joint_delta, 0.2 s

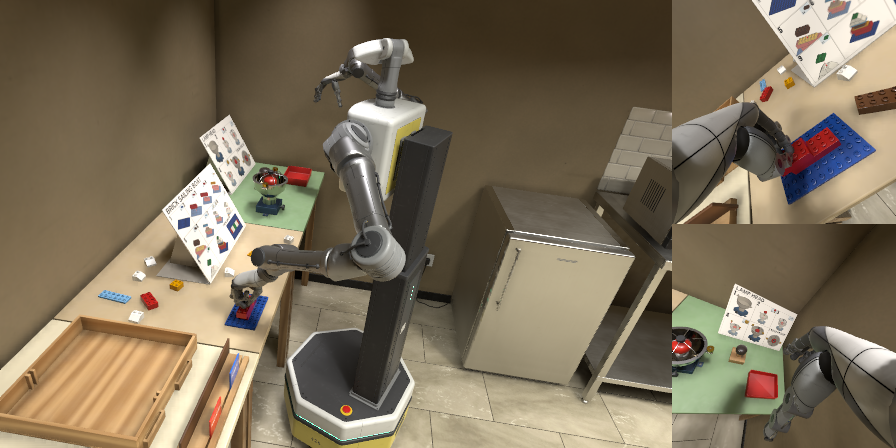R joints 14 78 16 131 75 -92 40, 502 -459 471, 0 0 -100, 100 0 0, 104, tips 9 -10 133, 25 112 135, 7 113 135, -11 113 131. L joints -57 51 14 126 -155 37 -139, 204 470 60, 1 0 -100, -94 -35 -1, 0, tips 18 -48 130, 25 -58 134, 6 -56 132, -11 -44 63. Torso joints 830. Base. Camera -467 1309 951, 38 -79 -48, -87 -48 11

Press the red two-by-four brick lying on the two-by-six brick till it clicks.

R508504494499503499503500 L509496486483496491498500t499498500i500502500m500499501r500499498 T498 B500500500
